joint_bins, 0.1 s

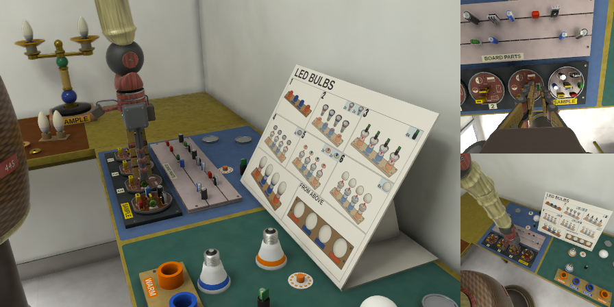R joints -33 29 51 94 -3 5 10, 386 228 846, 1 0 -100, 44 -90 0, 13. Torso joints 408. Base. Camera 735 -705 1286, -13 91 -39, 99 11 -6

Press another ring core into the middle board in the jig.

124 131 125 124 137 133 150 34 128 128 128 128
